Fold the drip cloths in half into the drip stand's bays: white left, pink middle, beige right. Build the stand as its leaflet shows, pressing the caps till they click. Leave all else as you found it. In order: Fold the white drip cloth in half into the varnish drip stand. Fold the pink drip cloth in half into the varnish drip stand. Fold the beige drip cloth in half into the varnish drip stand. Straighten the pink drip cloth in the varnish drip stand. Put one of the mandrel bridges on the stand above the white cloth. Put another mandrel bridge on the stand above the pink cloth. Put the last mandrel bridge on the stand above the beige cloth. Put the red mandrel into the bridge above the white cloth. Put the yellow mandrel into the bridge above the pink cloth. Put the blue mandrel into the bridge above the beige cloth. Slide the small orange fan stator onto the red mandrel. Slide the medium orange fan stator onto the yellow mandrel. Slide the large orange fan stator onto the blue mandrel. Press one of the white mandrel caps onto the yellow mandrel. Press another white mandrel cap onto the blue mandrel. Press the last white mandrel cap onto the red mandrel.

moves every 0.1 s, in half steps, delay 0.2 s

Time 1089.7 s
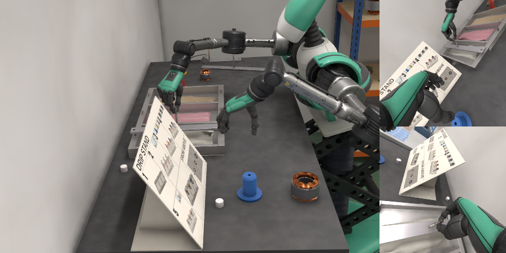C527 R472674622500600500443500418000t517538624i518555624m507545563r490543556l478542551e532642711 L524660553500600500591500458071t515496625i521410626m504410626r487410622l473408608e616654534

hold
hold
hold
hold
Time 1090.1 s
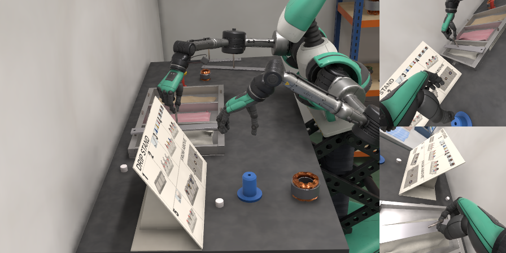C527 R472674622500600500443500418000t517538624i518555624m507545563r490543556l478542551e532642711 L524660553500600500591500458071t515496625i521410626m504410626r487410622l473408608e616654534

R502498501500502500500
hold
R500496502500502500500
hold
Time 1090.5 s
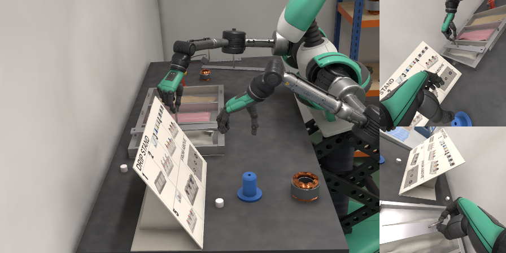C527 R472674622500600500443500418000t517538624i518555624m507545563r490543556l478542551e532642711 L524660553500600500591500458071t515496625i521410626m504410626r487410622l473408608e616654534

R500496502500502500500
hold
R500498502500502500500
hold
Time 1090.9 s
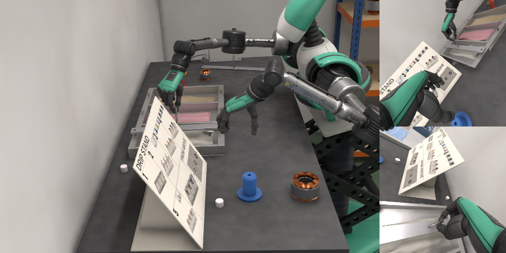C527 R472674622500600500442500419000t517538624i518555624m507545563r490543556l478542551e532642711 L524660553500600500591500458071t515496625i521410626m504410626r487410622l473408608e616654534

R502496501500502500500
R502496501
R500496502500502500500
hold
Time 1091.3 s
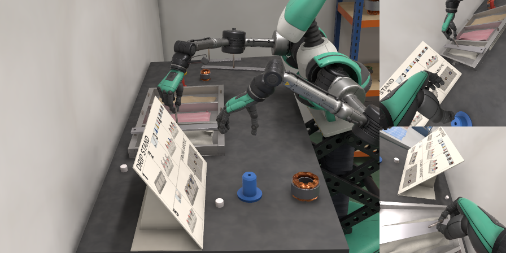C527 R472674622500600500441500420000t517538624i518555624m507545563r490543556l478542551e532641711 L524660553500600500591500458071t515496625i521410626m504410626r487410622l473408608e616654534

R500498502500502500500
R502498501500502500500
hold
hold
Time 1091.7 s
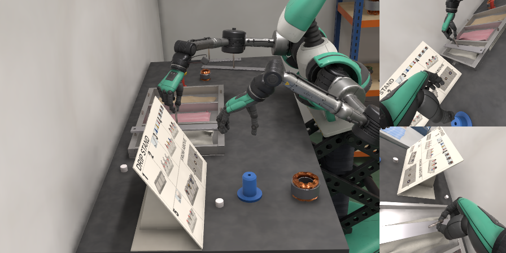C527 R472674622500600500439500420000t517538624i518555624m507545563r490543556l478542551e532641712 L524660553500600500591500458071t515496625i521410626m504410626r487410622l473408608e616654534

hold
hold
R500498500t503517494i501484493
R500500500
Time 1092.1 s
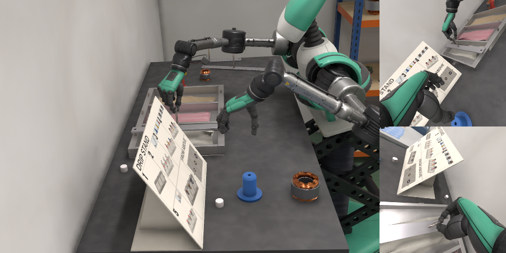C527 R472674622500600500439500421000t517538624i518555624m507545563r490543556l478542551e532641712 L524660553500600500591500458071t515496625i521410626m504410626r487410622l473408608e616654534

R502500500
R502500500
hold
hold
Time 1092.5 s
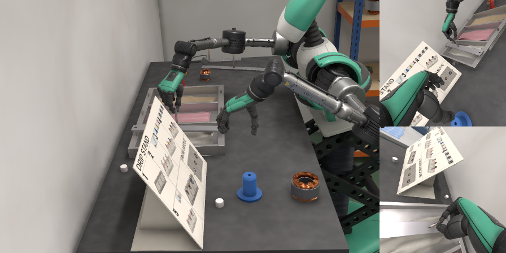C527 R472674622500600500439500420000t517539624i516555624m507545563r490543556l478542551e532642712 L524660553500600500591500458071t515496625i521410626m504410626r487410622l473408608e616654534

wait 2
R500500502500498500500
R500500502500496500500
hold
R502500500500498500500t501516493i503485493
R502500500500496500500
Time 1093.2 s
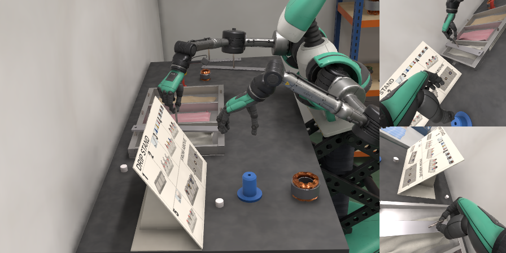C527 R472674623500600500441500419000t517539624i516555624m507545563r490543556l478542551e532642712 L524660553500600500591500458071t515496625i521410626m504410626r487410622l473408608e616654534

R500500500500496500500
R500498500500496500500
hold
R502498500500496500500
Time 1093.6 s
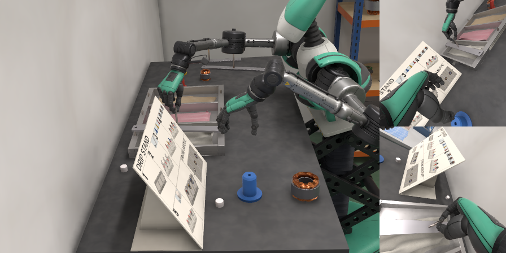C527 R472674622500600500443500418000t517539623i517556624m507545563r490543556l478542551e532642711 L524660553500600500591500458071t515496625i521410626m504410626r487410622l473408608e616654534

hold
R500498500500496500500
hold
R500498500500498500500
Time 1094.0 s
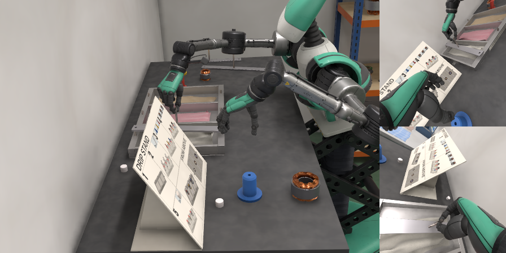C527 R472674622500600500445500417000t517539623i517556624m507545563r490543556l478542551e532643711 L524660553500600500591500458071t515496625i521410626m504410626r487410622l473408608e616654534

R500498500500498500500
Rt499516494i502484493
hold
hold
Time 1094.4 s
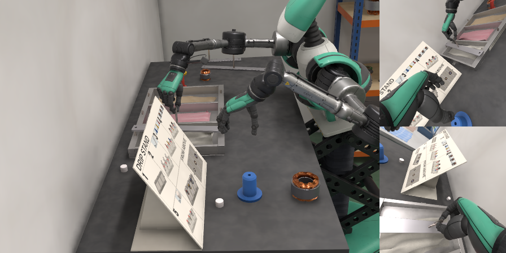C527 R472674622500600500446500416000t517539624i516555624m507545563r490543556l478542551e532643711 L524660553500600500591500458071t515496625i521410626m504410626r487410622l473408608e616654534

R500498502499500502500
R502498501
R502498501496500501500
R502498501496502501500
R500498502497502503500
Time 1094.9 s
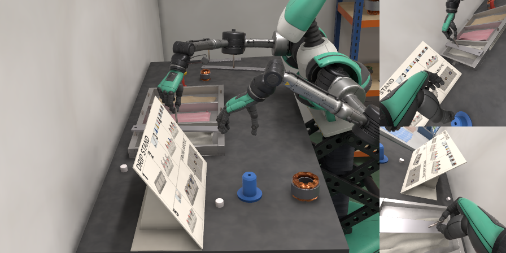C527 R472674622499600499446499416000t517539624i516555624m507545563r490543556l478542551e532643712 L524660553500600500591500458071t515496625i521410626m504410626r487410622l473408608e616654534

R502498501497500503500
R502496501496500501500
R502496501496500501500
R500496502497500503500
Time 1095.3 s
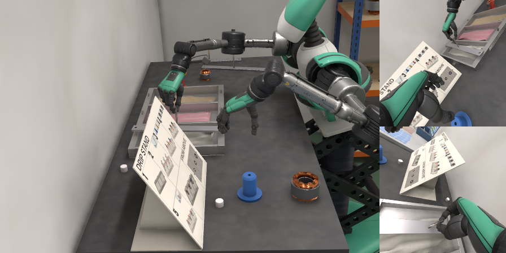C527 R473674623498600496446496416000t517539624i516555624m507545563r490543556l478542551e532644714 L524660553500600500591500458071t515496625i521410626m504410626r487410622l473408608e616654534

R500496502497500503500
R502496501
R502496501496502501500
R502496501497502503500
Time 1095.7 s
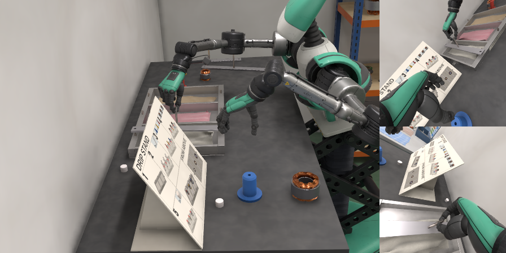C527 R472674623496600494446493416000t516539624i516555624m507545563r490543556l478542551e532644716 L524660553500600500591500458071t515496625i521410626m504410626r487410622l473408608e616654534

R503496503497500503500
R501496504497500503500
Re502496510
R502496501496500501500
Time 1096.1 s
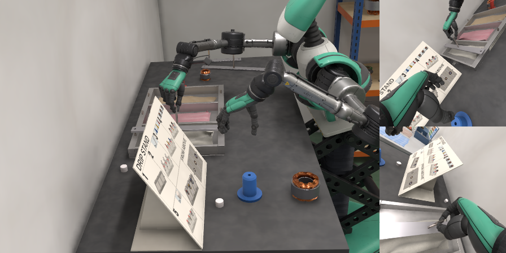C527 R473674623495600492445490417000t516539624i516555624m507545563r490543556l478542551e532645719 L524660553500600500591500458071t515496625i521410626m504410626r487410622l473408608e616654534

R502496501497502503500
R502498501497502503500
R502496501
R502496501498500500500
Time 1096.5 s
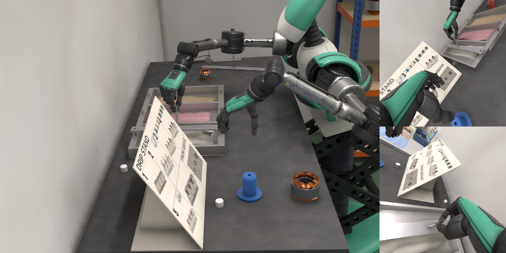C527 R473674623493599490445488418000t516539624i516555624m507545563r490543556l478542551e532645720 L524660553500600500591500458071t515496625i521410626m504410626r487410622l473408608e617654534

hold
hold
hold
hold
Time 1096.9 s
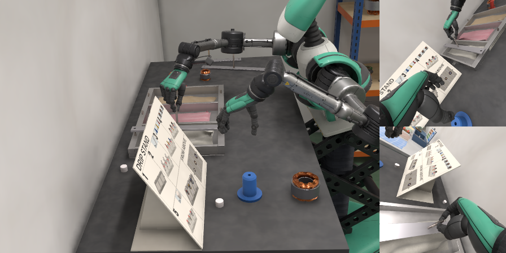C527 R473674623493599489445486418000t516539624i516556624m507545563r490543556l478542551e532645721 L524660553500600500591500458071t515496625i521410626m504410626r487410622l473408608e617654534

R500498500
R500500500
hold
R500500502
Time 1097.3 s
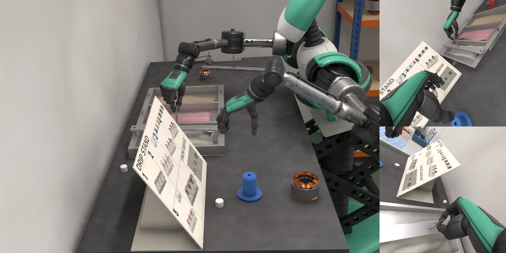C527 R473674623493599489445486418000t516539624i516555624m507545563r490543556l478542551e532645721 L524660553500600500591500458071t515496625i521410626m504410626r487410622l473408608e617654534

hold
R500500502
hold
hold
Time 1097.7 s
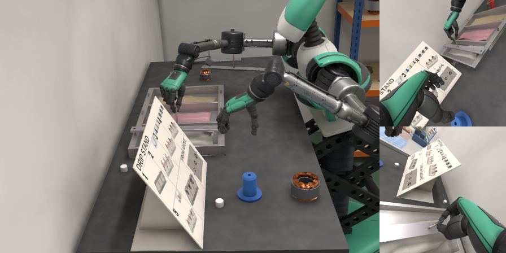C527 R473674623493599489445486418000t516539624i516555624m507545563r490543556l478542551e532645721 L524660553500600500591500458071t515496625i521410626m504410626r487410622l473408608e617654534

R500500502
hold
hold
hold
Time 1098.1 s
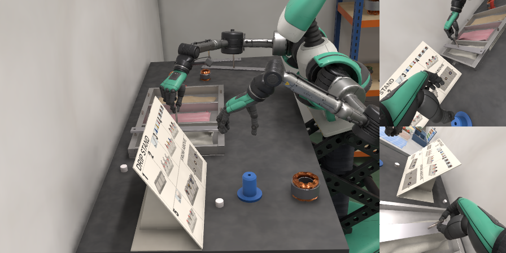C527 R473675624493599489445486418000t516539624i516555624m507545563r490543556l478542551e532646721 L524660553500600500591500458071t515496625i521410626m504410626r487410622l473408608e617654534

hold
R502498500
R502500500
Rt500516493
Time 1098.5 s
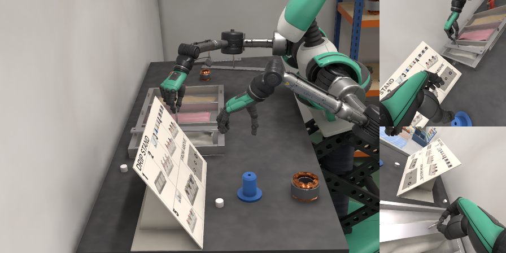C527 R473675624493599489445486418000t516539624i516555624m507545563r490543556l478542551e532646721 L524660553500600500591500458071t515496625i521410626m504410626r487410622l473408608e617654534

R502500500
R502500500
R500500502
R500500502
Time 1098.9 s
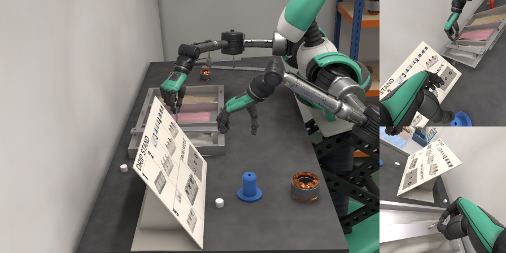C527 R473676623493599489445486418000t515539623i516556624m507545563r490543556l478542551e532646721 L524660553500600500591500458071t515496625i521410626m504410626r487410622l473408608e617654534

hold
hold
R502498500
hold
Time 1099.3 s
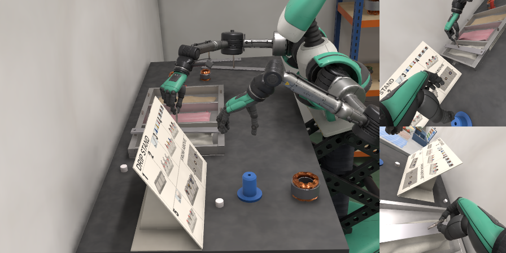C527 R473676623493599489445486418000t515539623i516556624m507545563r490543556l478542551e532646721 L524660553500600500591500458071t515496625i521410626m504410626r487410622l473408608e616654534

hold
R500498500502500500500
R500498500503500497500
R500498498503500497500
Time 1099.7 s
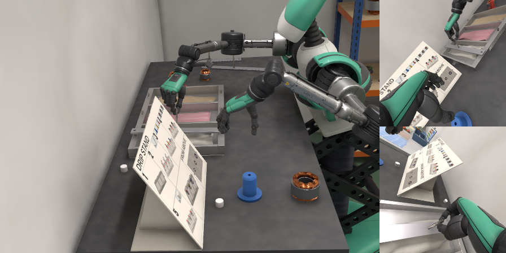C527 R473677623493599489444487418000t515539623i516556624m507545563r490543556l478542551e532646721 L524660553500600500591500458071t515496625i521410626m504410626r487410622l473408608e617654534

R500500498503500497500
R500500498505500497500
R500500498
R500500498504500499500
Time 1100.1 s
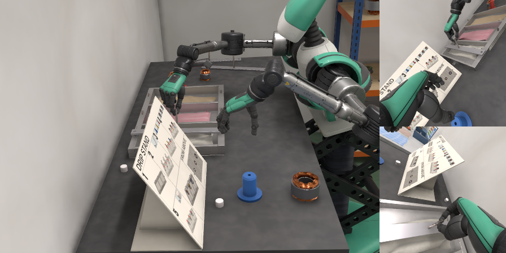C527 R473677623495600492444490418000t515539623i516556624m507545563r490543556l478542551e532646719 L524660553500600500591500458071t515496625i521410626m504410626r487410622l473408608e617654534

R500500498505500497500
R500498498505500497500
R500498498504500499500
R500500498504500499500
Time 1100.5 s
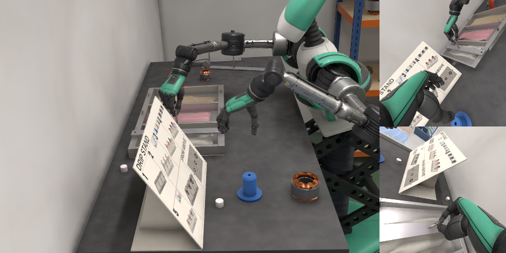C527 R472678623497600496444495417000t515539623i516555624m507545563r490543556l478542551e532645716 L524660553500600500591500458071t515496625i521410626m504410626r487410622l473408608e616654534

R500500498505500497500
R500500498505500497500
R501500498503500497500
hold
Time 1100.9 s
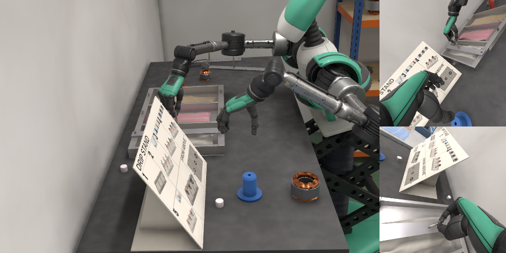C527 R472678622499600499444499417000t515539623i516555624m507545563r490543556l478542551e532645712 L524660553500600500591500458071t515496625i521410626m504410626r487410622l473408608e616654534

hold
R500496502
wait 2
R500496502
Rt502515494
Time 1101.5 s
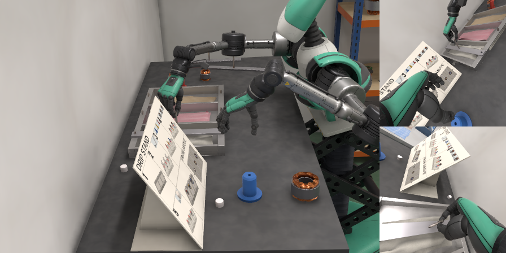C527 R472679622500600500444500417000t515539623i516555624m507545563r490543556l478542551e532644712 L524660553500600500591500458071t515496625i521410626m504410626r487410622l473408608e616654534

hold
hold
R500498500
R500500500
hold
R500500500
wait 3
R500502500t501508497i501492497
Rt500501500i500499500
Rt500499500i500501500
Rt500499500i500502500
Rt500498500i500502500
